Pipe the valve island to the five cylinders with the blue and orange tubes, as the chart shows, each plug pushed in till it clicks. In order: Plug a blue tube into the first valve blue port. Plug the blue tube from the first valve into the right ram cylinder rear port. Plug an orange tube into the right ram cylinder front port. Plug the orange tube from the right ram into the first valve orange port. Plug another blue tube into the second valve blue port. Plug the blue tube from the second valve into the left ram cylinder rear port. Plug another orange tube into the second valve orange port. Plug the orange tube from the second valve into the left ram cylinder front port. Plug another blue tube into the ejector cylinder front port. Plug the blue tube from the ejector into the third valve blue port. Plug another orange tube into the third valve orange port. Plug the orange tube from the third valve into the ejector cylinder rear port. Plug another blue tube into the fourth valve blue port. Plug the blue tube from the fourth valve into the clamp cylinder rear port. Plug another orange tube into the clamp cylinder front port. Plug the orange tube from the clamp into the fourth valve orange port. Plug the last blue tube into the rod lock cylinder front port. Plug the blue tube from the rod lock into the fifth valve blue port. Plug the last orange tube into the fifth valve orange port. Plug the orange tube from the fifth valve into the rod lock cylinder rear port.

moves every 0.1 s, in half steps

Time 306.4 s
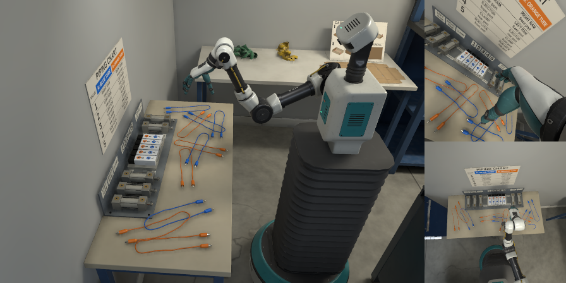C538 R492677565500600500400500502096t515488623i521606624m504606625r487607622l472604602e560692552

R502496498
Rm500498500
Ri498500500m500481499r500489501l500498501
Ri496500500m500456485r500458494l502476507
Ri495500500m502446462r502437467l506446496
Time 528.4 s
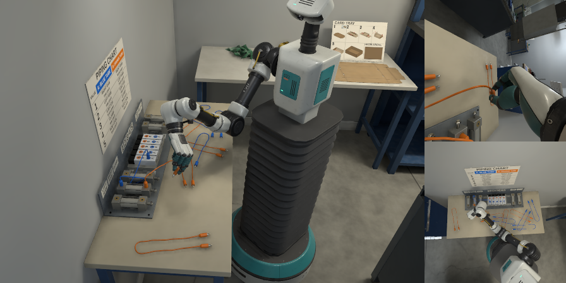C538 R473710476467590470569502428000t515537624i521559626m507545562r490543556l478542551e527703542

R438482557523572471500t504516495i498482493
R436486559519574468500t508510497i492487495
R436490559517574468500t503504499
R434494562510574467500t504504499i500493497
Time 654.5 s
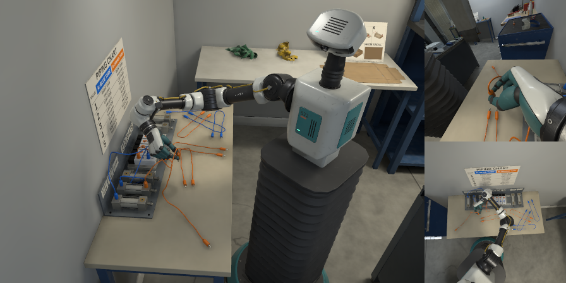C538 R472708494575566496494500400003t515534624i516558625m507545562r490543555l478542551e505681557

B477467500
B478469499
B480471499
B483474500
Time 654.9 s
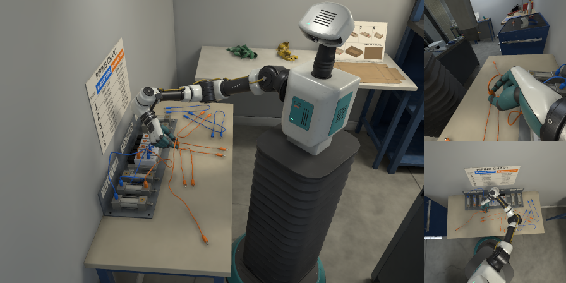C538 R470708510575565496494500400003t515534624i516558625m507545562r490543555l478542551e504681573

B484476500
B487480500
B489484500
B492488500
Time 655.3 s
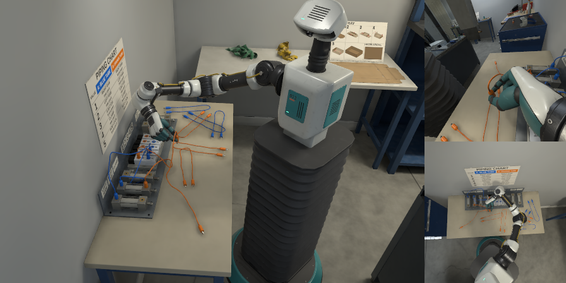C538 R468708521575565495494500400003t515534624i516558625m507545562r490543555l478542551e502681583

R504496496500500500500 B495492500
hold
hold
hold
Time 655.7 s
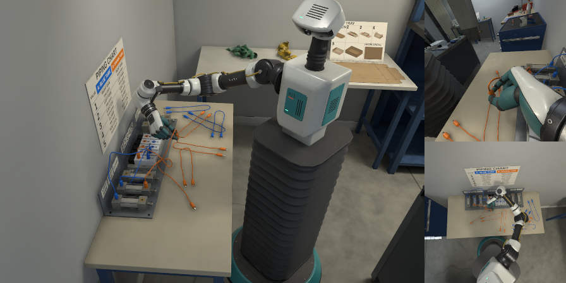C538 R468708523575565495494500400003t515534624i516558625m507545562r490543555l478542551e502681586

hold
R500498502
hold
hold
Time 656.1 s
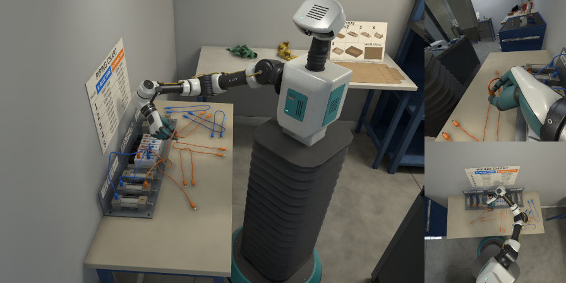C538 R468708523576565495494500400003t515534624i516558625m507545562r490543555l478542551e502681586

hold
hold
R509494491
R520492484
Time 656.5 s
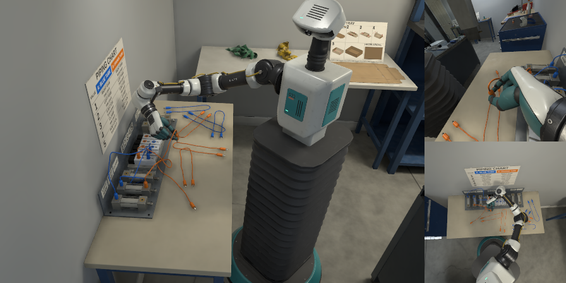C538 R468708522576565495494500400003t515534624i516558625m507545562r490543555l478542551e502681586

R536488466
R551486448
R559482433500502500500
R560482425502504500500
